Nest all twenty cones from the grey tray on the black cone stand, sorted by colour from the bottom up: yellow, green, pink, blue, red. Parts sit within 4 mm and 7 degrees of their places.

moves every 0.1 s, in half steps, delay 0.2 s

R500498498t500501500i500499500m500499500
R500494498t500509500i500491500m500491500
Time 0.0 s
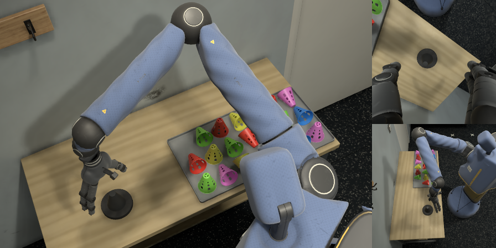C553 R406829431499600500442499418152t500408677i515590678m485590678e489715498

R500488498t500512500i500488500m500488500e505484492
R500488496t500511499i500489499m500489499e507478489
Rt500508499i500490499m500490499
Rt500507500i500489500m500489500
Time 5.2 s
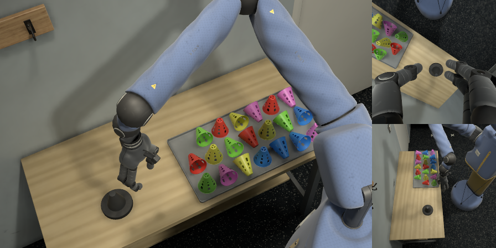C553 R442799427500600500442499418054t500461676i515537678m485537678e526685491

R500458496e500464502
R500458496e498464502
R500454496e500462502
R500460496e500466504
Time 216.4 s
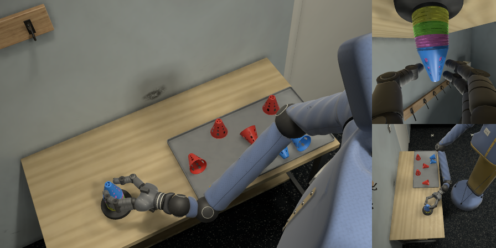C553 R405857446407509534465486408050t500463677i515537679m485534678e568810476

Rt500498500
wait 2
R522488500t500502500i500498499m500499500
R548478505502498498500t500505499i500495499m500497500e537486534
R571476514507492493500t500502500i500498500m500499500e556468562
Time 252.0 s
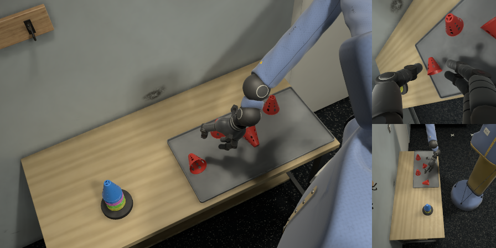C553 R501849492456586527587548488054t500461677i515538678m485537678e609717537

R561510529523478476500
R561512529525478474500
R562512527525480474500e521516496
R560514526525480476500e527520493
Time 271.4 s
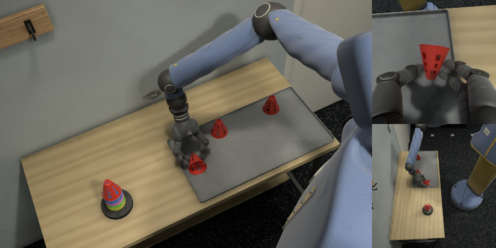C553 R477881492517588456405503470041t500464676i515534678m485522678e550739523

Ri500494499m500494498
R500486498t500509498i500493498m500493498
R500466498t500509498i500492498m500492498
R500440498
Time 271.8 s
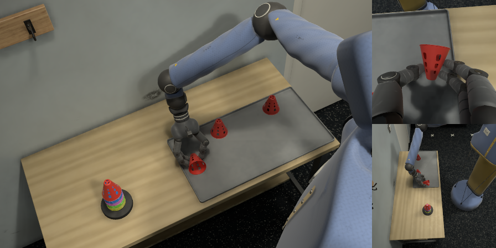C553 R477881492517588456405503470037t500467676i515532678m485521678e550739523

R500418498
R500416498e510454517
R500430498
R500454498
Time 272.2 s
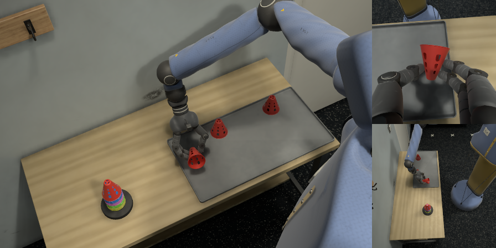C553 R476868492516589457405503470036t500467676i515530678m485520678e554733526

R500478498
hold
hold
hold
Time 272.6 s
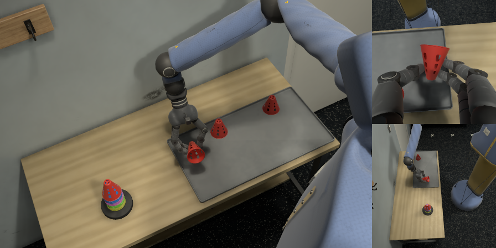C553 R477860492516588456405503470035t500467676i515530678m485520678e557727528

R483480486
R464464476502498502500
R455458469511492511500
R455460465518488520500
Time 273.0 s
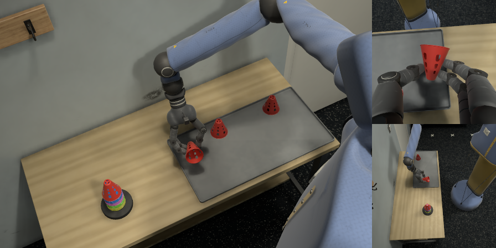C553 R474858490516588456405503470035t500467676i515530678m485520678e556726528

R459464468522484524500
R463468472521484526500
R467472472521484528500e511480507
R467472474523484529500e511478507
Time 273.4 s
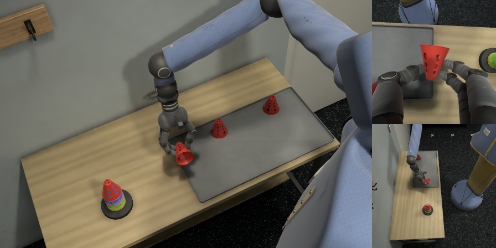C553 R466851485508594467408495462035t500467676i515530677m485520678e555722529

R465472474523484529500
R467474472521484528500
R467474470521484528500
R467476472523484527500
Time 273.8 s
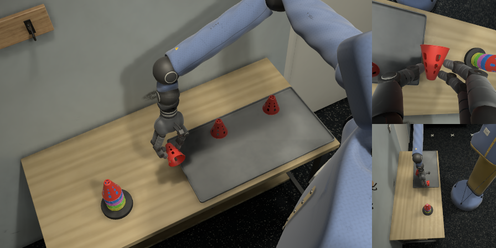C553 R457845480490598485416483448035t500467676i515530677m485520678e557717530

R465476472523484527500
R465476472523484529500e502500500
R465478472523484529500e504500502
R467478472521484528500
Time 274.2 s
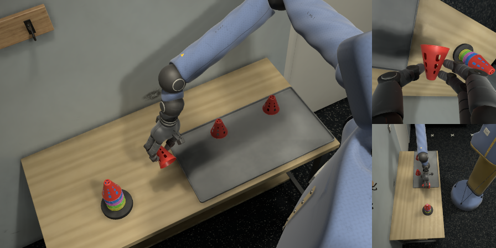C553 R449840475471596498428477435035t500467676i515530677m485520678e557716531

R465478472521484528500
R465480472523484529500
R465480472523484529500
R465482472523484529500e510524499
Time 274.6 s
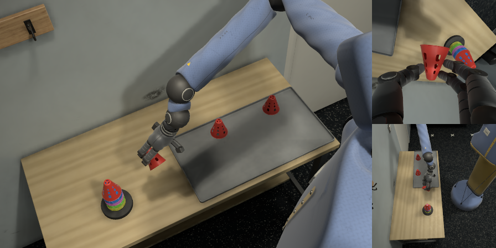C553 R440836469452587509441475423035t500467676i515530677m485520678e557717530

R465482472523484529500e510524499
R465482472521484528500e510524499
R465484474521484528500e508524499
R465486474523482531500e500522496
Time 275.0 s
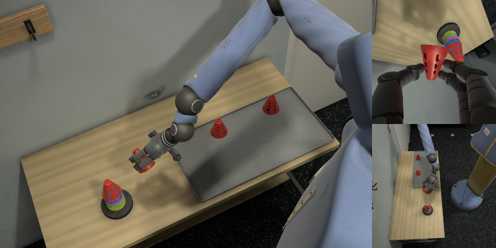C553 R432832464434574516455479413035t500467676i515530677m485520678e557721530

R463486474523482531500e495532491
R463486474523482531500e501554488
R463488474523482531500e490562481
R460490476523484531500e486568476
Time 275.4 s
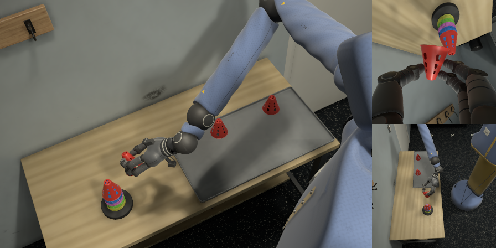C553 R425829459421559517468485406035t500467676i515530677m485520678e555726528

R459492473523484531500e487576472
R459494473523484531500
R457496471523484531500e474568465
R453500471521484528500e486578462
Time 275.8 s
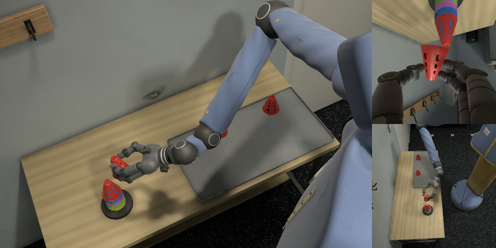C553 R415826453408537514484497401035t500467676i515530677m485520678e553738524

R457512471514490522500e486570464
R464516476507496511500
R478512484504498504500
hold
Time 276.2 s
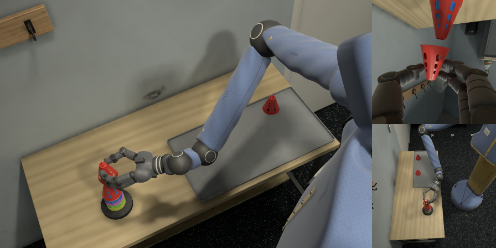C553 R406827448403521509492506401035t500467676i515530677m485520678e548752517

hold
hold
hold
hold
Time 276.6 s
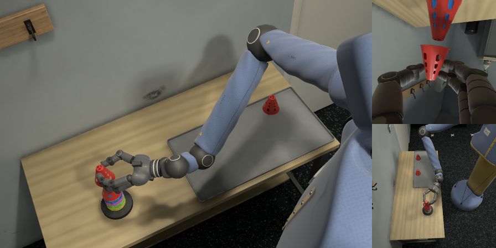C553 R404828447402520509492507401035t500467676i515530677m485520678e546754514

R500500496
hold
hold
hold
R505518494
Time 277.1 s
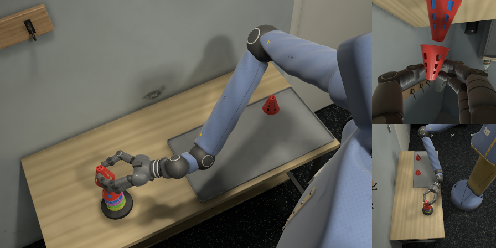C553 R404828447402520509492507401035t500467676i515530677m485520678e546754514

R509542491
R509562491e496540477
R505568494e493540473
R503560494e495536475
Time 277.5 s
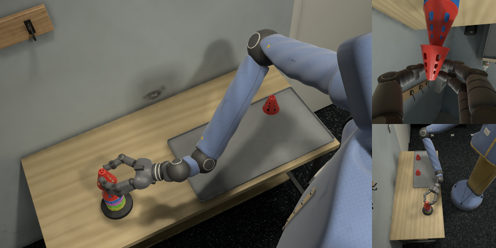C553 R405835446402520509493507401035t500467676i515530677m485520678e546758513

R502542496e496528481
R502532496e497520488
R500526498e497516490
R500514496
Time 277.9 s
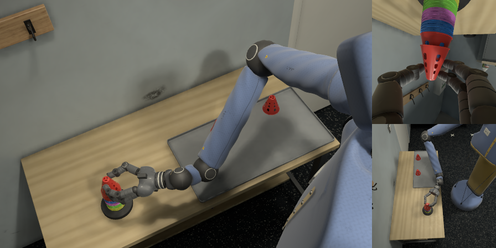C553 R405847446402519509493507401035t500467676i515530677m485520678e545765508

hold
hold
hold
Rt500505499i500497499m500497499
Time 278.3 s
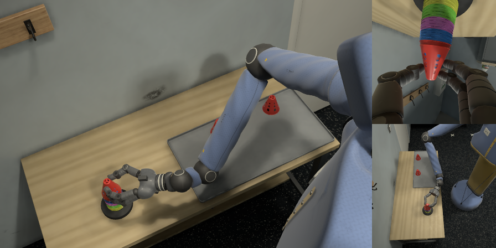C553 R405850446402519509493507401036t500467676i515530678m485520678e545767506

Rt500501500i500499500m500499500
Rt500499500i500501500m500502500
Rt500497500i500503500m500503500
Rt500496500i500504500m500504500
Rt500492500i500508500m500512500
Rt500495500i500505500m500516500
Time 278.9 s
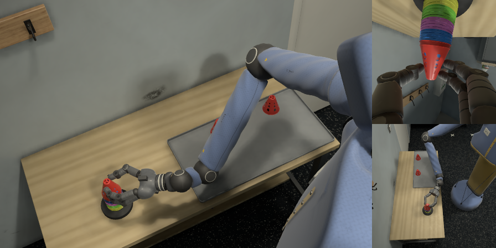C553 R405850446402520509493507401040t500465676i515532678m485522678e545767507

Rt500498500
Rt500501500i500501500
hold
hold
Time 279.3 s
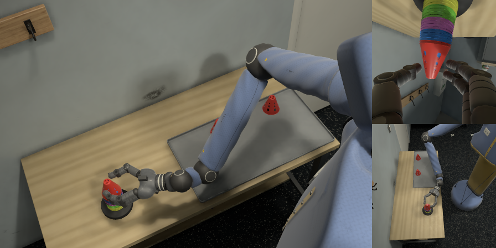C553 R405850446402520509493507401056t500459676i515538678m485536678e545767507

hold
R523488509t500501500i500499500m500499500
R548478523t500504500i500497500m500497500
R572478540500498496500t500501500i500499500m500499500e557462548
R587482551501494492500t500505500i500497500m500496500e570444560
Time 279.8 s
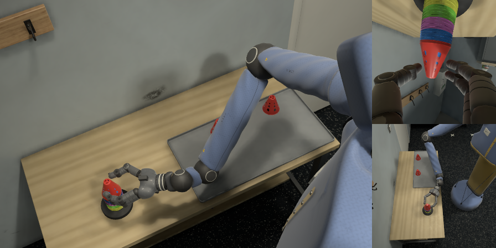C553 R407849446402520509492507401056t500460676i515538678m485539678e546767508

R592486558501492488500t500501500i500499500m500498500e580434563
R594490560501492486500t500504500i500498500m500497500e586428559
R592492562501490486500t500499500m500499500e587428553
R594494562502490484500t500499500e589424550
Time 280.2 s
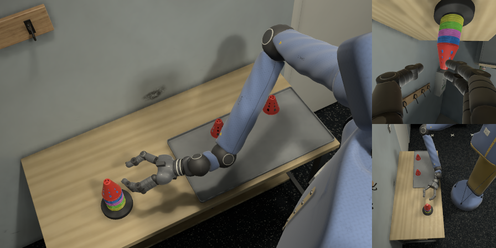C553 R424846457403525506496508400049t500464677i515536678m485536678e561756520

R596496562502490484500m500501500e592424544
R594494564500490484500e593424538
R594496562500490484500e591426532
R594496564502490484500i500501500
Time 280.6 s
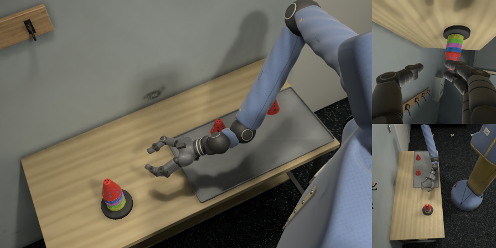C553 R442845469406534502502510400049t500463677i515535678m485535678e579741530

R590498562502490484500e617448514
R590500560502492484500e638470503
R592500562500492484500e650482492
R594498564500490484500e642480485
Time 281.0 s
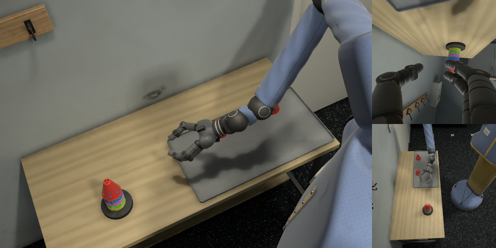C553 R464845485411545496510510401050t500463677i515535678m485535678e601728536

R594498564502490484500e618468484
R592500564502490484500e592456488
R590502564502490484500
R590502564500492484500
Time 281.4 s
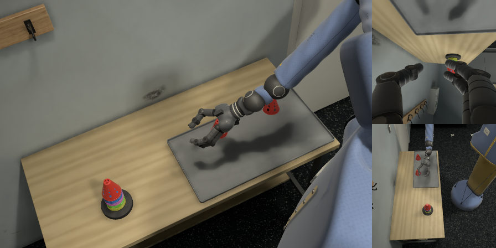C553 R482846497416554492516509402050t500463677i515536678m485536678e630723533

R592502564500492484500
R594502564502490484500
R594504564502490484500
R592504564502492482500
